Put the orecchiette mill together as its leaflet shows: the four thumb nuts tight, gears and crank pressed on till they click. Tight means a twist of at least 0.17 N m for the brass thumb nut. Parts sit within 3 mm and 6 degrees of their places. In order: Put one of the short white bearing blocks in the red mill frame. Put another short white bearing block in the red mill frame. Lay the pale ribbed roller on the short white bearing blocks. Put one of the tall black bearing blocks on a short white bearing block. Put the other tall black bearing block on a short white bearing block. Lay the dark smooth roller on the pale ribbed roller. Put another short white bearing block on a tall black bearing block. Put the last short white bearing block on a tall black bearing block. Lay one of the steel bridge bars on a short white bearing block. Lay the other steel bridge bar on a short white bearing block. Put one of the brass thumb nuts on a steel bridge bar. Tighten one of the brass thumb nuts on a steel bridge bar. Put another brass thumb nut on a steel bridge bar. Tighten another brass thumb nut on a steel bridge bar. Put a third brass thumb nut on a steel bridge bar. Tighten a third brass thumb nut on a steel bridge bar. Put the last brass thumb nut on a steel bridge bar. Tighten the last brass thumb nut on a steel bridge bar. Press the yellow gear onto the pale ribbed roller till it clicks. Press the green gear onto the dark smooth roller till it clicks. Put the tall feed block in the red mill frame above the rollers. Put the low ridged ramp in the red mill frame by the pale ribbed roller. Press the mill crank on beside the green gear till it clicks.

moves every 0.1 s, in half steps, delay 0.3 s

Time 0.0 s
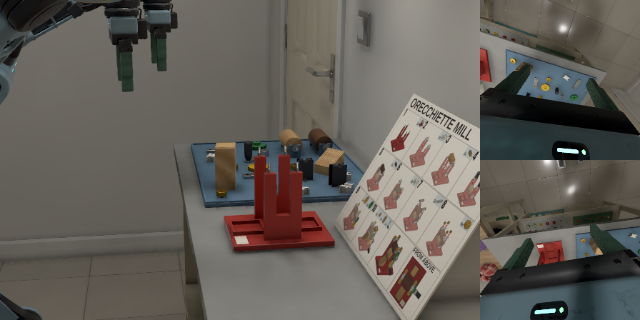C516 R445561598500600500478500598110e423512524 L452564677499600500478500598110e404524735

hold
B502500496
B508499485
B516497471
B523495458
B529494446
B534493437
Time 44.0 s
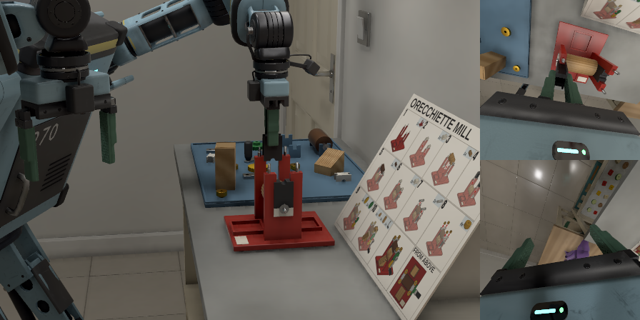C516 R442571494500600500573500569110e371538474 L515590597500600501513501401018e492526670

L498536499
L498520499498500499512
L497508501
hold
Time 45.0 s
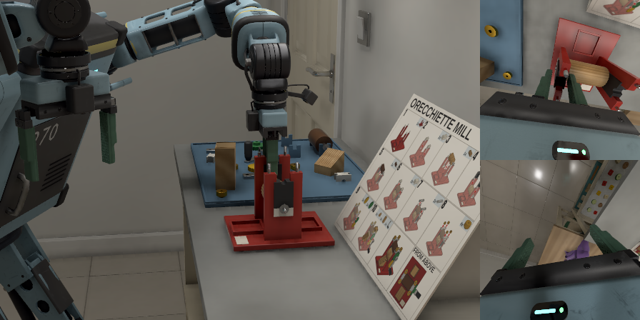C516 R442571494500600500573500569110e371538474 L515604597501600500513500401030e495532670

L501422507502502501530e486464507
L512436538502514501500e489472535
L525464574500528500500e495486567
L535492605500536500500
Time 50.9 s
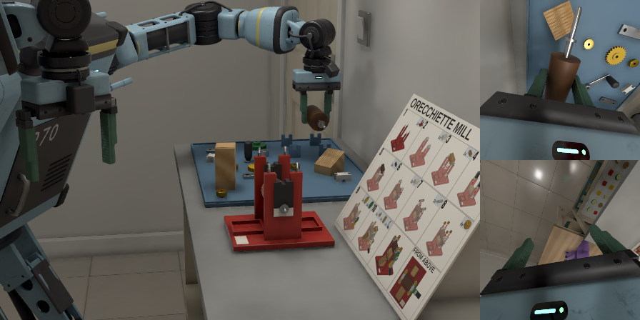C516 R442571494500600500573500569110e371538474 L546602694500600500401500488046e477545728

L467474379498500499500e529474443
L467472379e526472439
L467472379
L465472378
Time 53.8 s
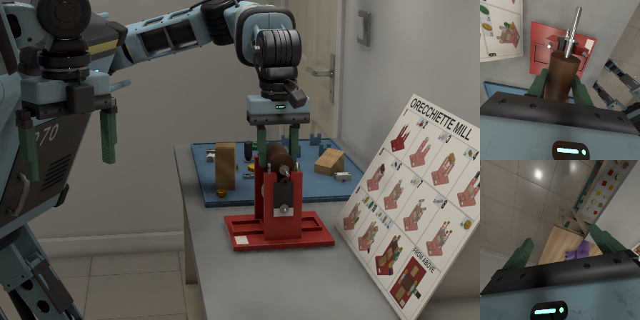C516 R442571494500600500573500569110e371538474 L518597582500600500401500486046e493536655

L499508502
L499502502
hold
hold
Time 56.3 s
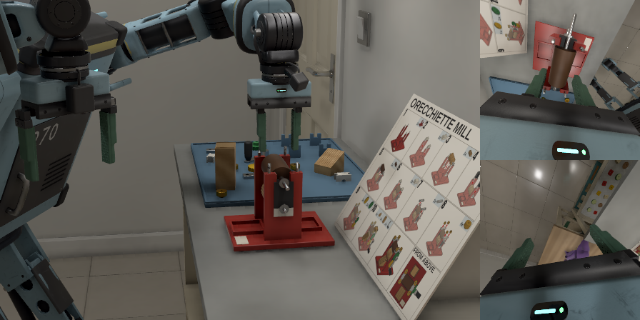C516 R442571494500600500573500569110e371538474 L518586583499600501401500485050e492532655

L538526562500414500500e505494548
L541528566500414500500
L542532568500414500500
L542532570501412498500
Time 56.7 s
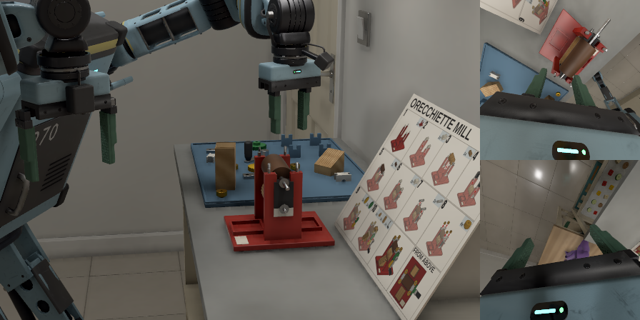C516 R442571494500600500573500569110e371538474 L524582594499600500418500443050e492528662

L542532570501414498500
L542530568500414500500
L542532568500414500500e501502533
L542532568501414498500
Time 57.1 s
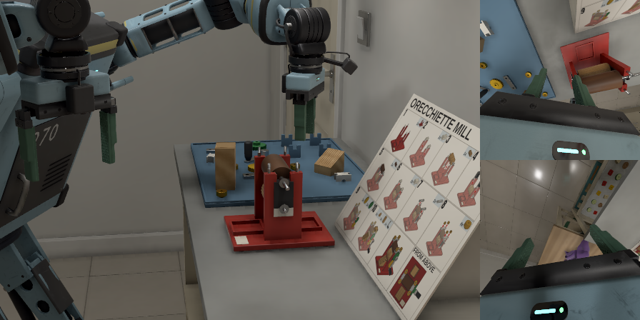C516 R442571494500600500573500569110e371538474 L533589609499600500471500404050e493528673

L542530568501414498500
L542532568500414500500
L542532568500414500500e504524532
L542530568501414498500e504526530
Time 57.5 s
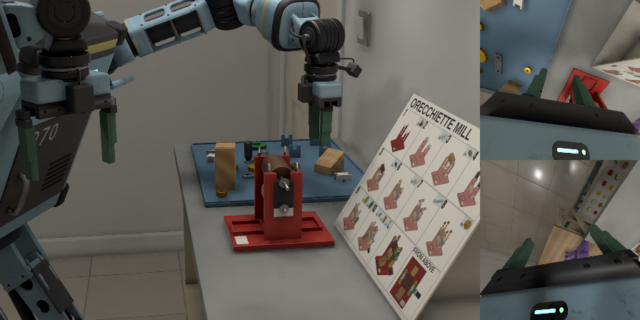C516 R442571494500600500573500569110e371538474 L542596624500600500536500407050e493529681

L542530568501414498500e503528529
L541532568501414498500e507534525
L538532564500414500500
L533536555500420500500
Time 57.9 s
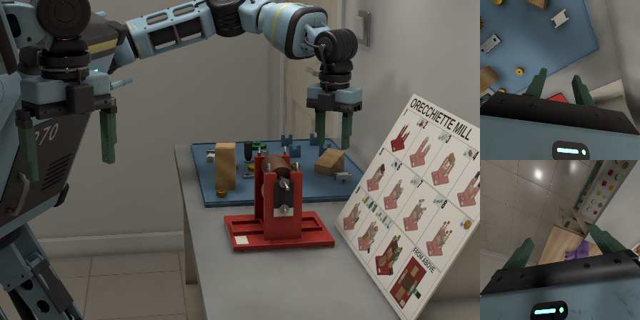C516 R442571494500600500573500569110e371538474 L552603640500600500586500448050e494534688

L524548541501446498500
L515560526501476498500
L508552512
L503536503500498500500e503528503
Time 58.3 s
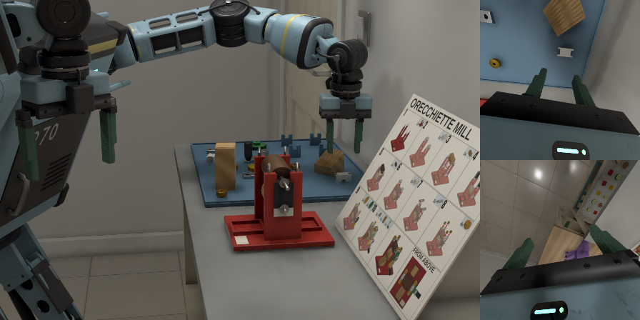C516 R442571494500600500573500569110e371538474 L559611653499600500600501507050e495541692

L501516498e503522503
Le499506502
hold
L498500499
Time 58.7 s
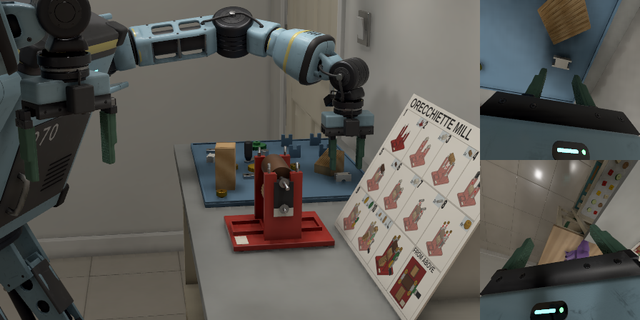C516 R442571494500600500573500569110e371538474 L561621655499600500599501514050e496547692

hold
hold
hold
L499514502
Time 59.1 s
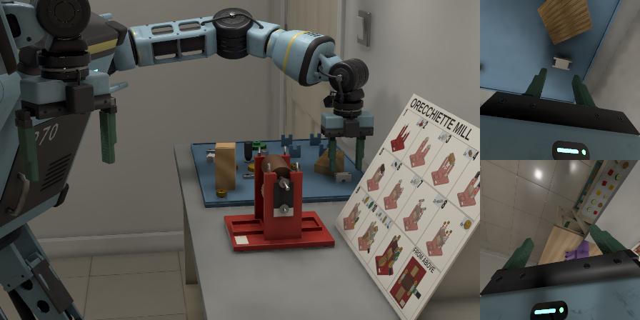C516 R442571494500600500573500569110e371538474 L561621655500600500599500513050e496548692

L497528501499502502500
L497532501
L500528500500500500500
L500522500
L500512500
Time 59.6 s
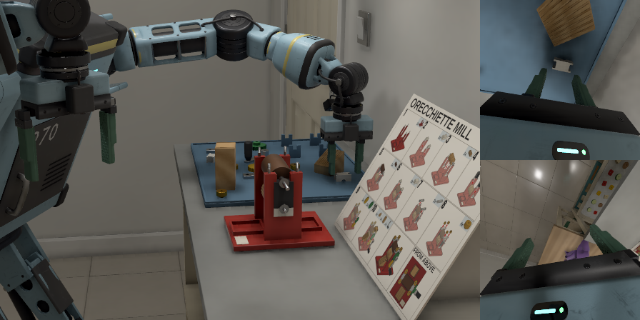C516 R442571494500600500573500569110e371538474 L560624655499600500599501513050e496550692

hold
hold
L500500500500500500460
L500500500500500500460
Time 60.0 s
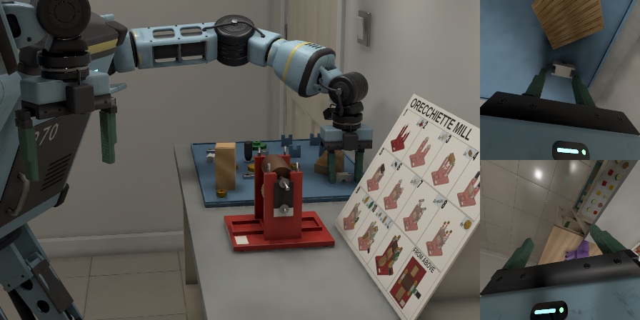C516 R442571494500600500573500569110e371538474 L560629655499600500599501513050e497552692

L500500500500500500460
L500500500500500500464
hold
hold
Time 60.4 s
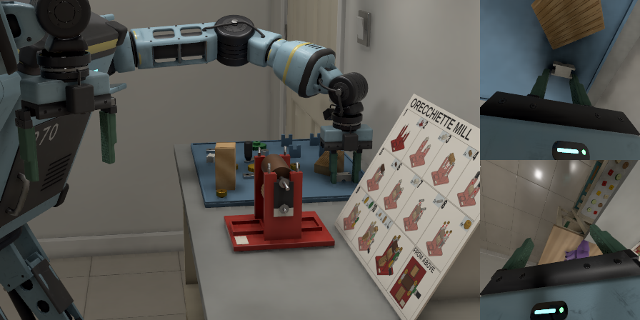C516 R442571494500600500573500569110e371538474 L560629655499600500599501513035e497552692

L498478499
L497456497500504500500
L486448483500530500500
L470454468499558502500
L463456456499574502500
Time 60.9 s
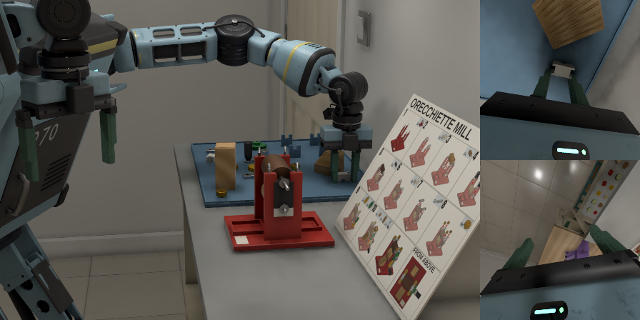C516 R442571494500600500573500569110e371538474 L560627655499600500599501513035e497551692

L459460449500582500500
L455462448500588500500
L455462448499588502500
L455462448499588502500
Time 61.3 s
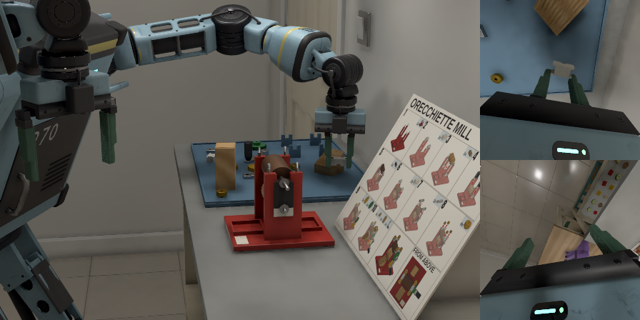C516 R442571494500600500573500569110e371538474 L555616649499600500597501475035e495545694

L457462449499586502500e500480489
L457462449499586502500e497480486
L455462448500588500500e499480482
L455462448500588500500e499484482
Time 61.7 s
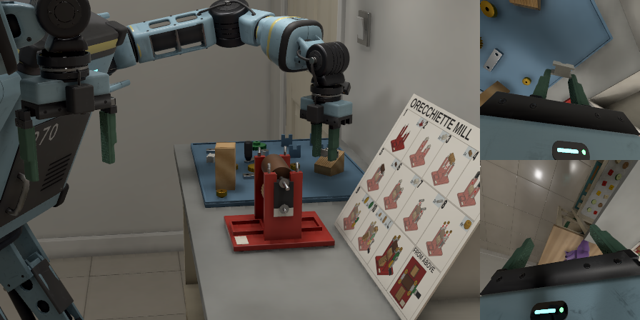C516 R442571494500600500573500569110e371538474 L545608637499600500560501420035e495541694

L457462449499586502500e499482478
L457464449499586502500e500486474
L455462448499588502500
L455464448499588502500
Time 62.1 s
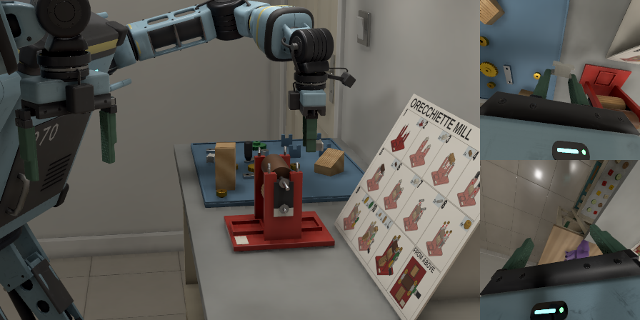C516 R442571494501600500573500569110e371538474 L535599626500600501498501400035e494537690

L457462449498586499500
L455464448500588500500
L456466451499586502500
L464482458499570502500
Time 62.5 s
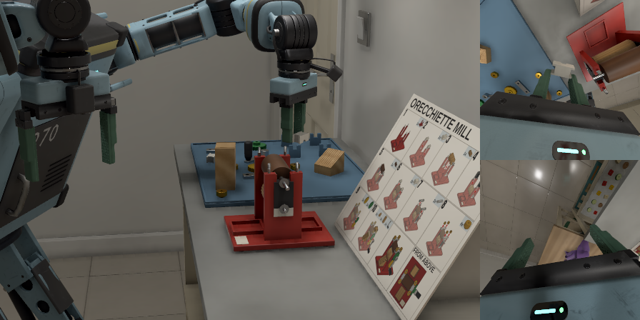C516 R442571494500600500573500569110e371538474 L526591614499600500436500423035e495534684

L474500469500552500500e500500480
L487516484500528500500e502504486
L496522494e502506494
L500518500
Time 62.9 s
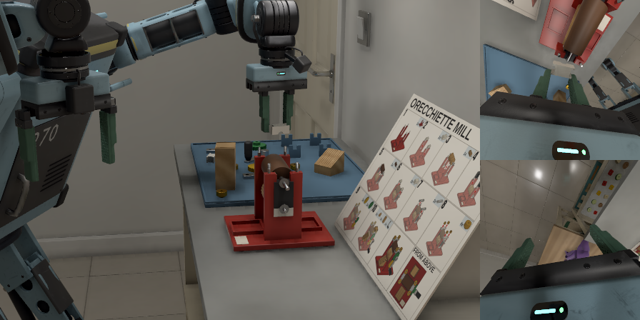C516 R442571494500600500573500569110e371538474 L517585604499600500403499474035e495533677

hold
L499500502500500500500
hold
L500500500
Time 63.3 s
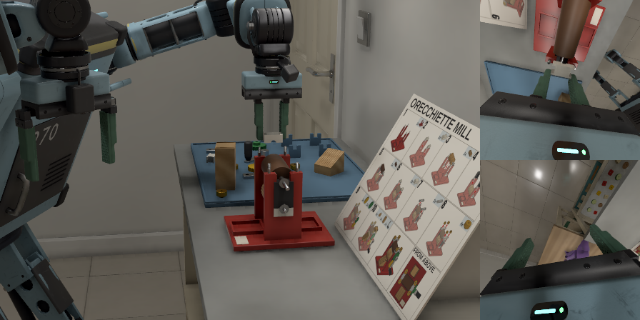C516 R442571494500600500573500569110e371538474 L515588602499600500401499486035e495534675

hold
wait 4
L500516500
L499530502498500499500
L499534502
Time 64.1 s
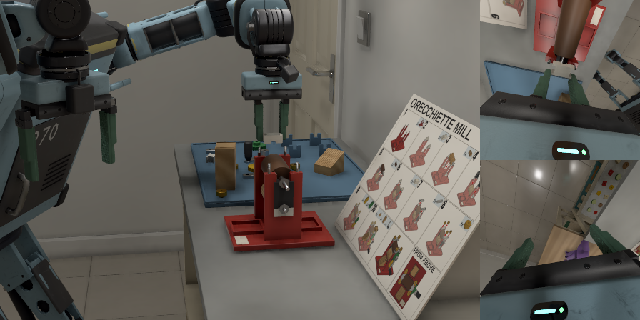C516 R442571494500600500573500569110e371538474 L515588602499600500401499486035e495534676

L500528500
L498524499
L498522499
L500518500
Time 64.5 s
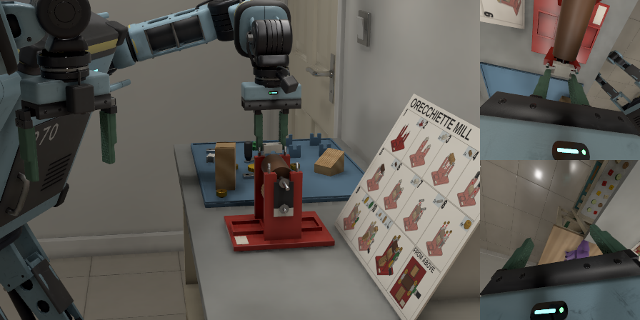C516 R442571494500600500573500569110e371538474 L515594602499600500401499486035e496536676

L499516502500500500512
hold
hold
hold
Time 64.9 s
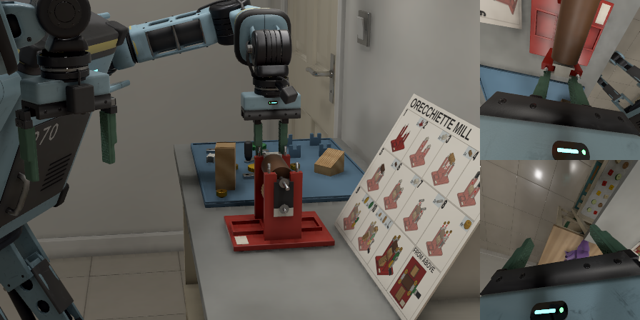C516 R442571494500600500573500569110e371538474 L515599602500600500401500486035e496539676

hold
hold
hold
L501500498
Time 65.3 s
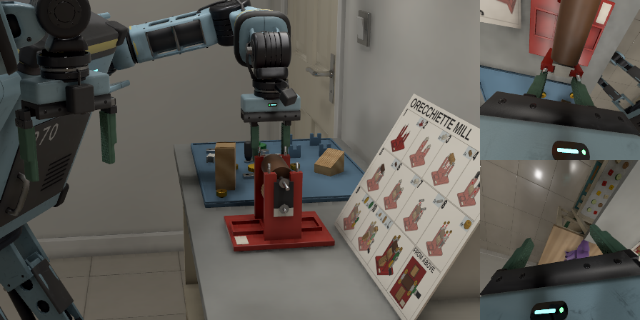C516 R442571494500600500573500569110e371538474 L515600602500600500401500486047e497539677

hold
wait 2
L500480500
L500458500
L500434504
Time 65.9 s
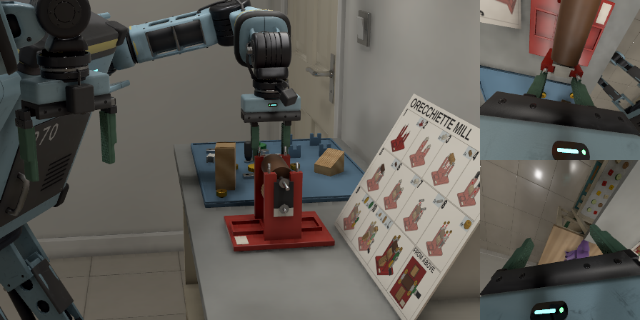C516 R442571494500600500573500569110e371538474 L515600602500600500401500486047e497539676

L498422514
L496436555
L490462598e485480591
L487476621e478490612
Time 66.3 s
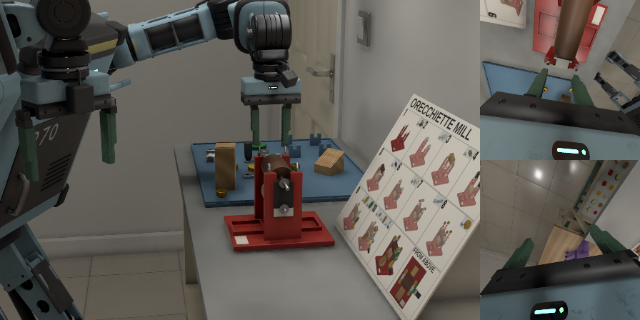C516 R442571494500600500573500569110e371538474 L515589603500600499401500486047e496536677

L484480622e471498614
L485480620
L485482620502500501500
L487482621
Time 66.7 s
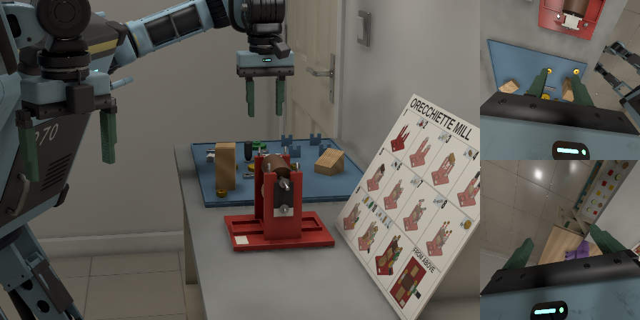C516 R442571495500600500573500569110e371538474 L512580624500600499401500486047e492531694

L487482621
L486482623e439522591
L487482621
L488482614502498501500
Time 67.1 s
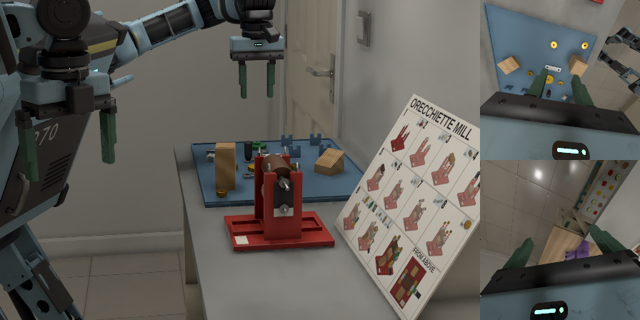C516 R442571494500600500573500569110e371538474 L508576650500600499401500486047e482534718

L487484606
L491488581
L495492552
L498496525
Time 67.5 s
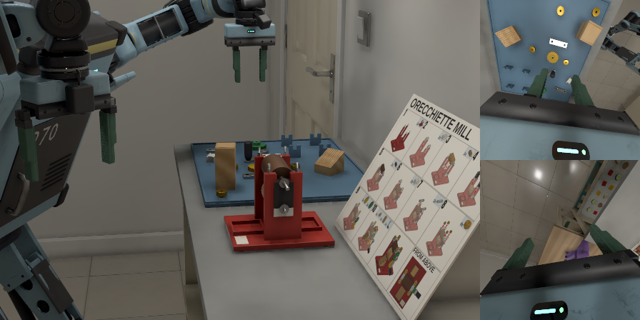C516 R442571494500600500573500569110e371538474 L505572675500600499401500486047e468540736

hold
hold
hold
B500501502
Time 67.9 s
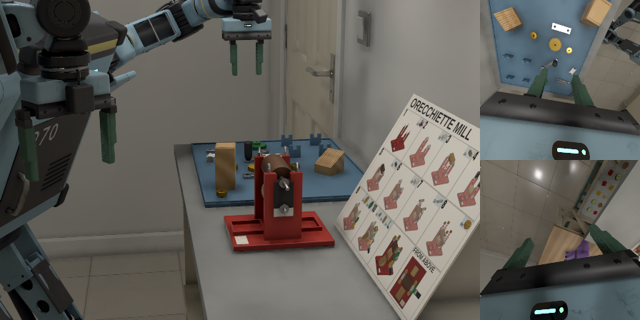C516 R442571494500600500573500569110e371538474 L503571685500600499401500486047e461545743

B499505507
B498511513
B497516520
L500502504500500500500 B496521527
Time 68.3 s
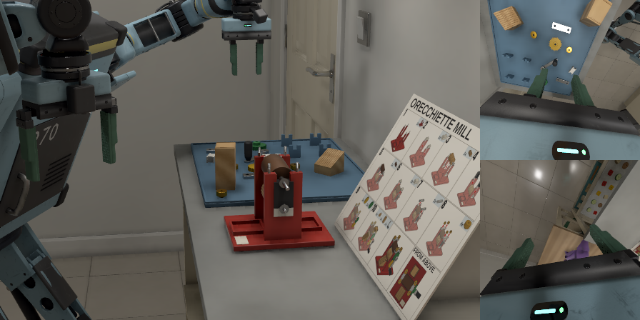C516 R443571495500600500572500569110e371538474 L503571685500600500401500485047e461545743

B495526532
B495529537
B494532541
B493534543
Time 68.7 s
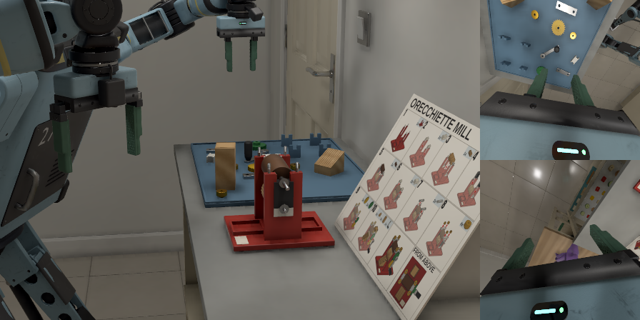C516 R452571507500600500567500574110e380538480 L499571701500600500402500479047e455545754

B493535545
B493535545
B493535545
B493533543
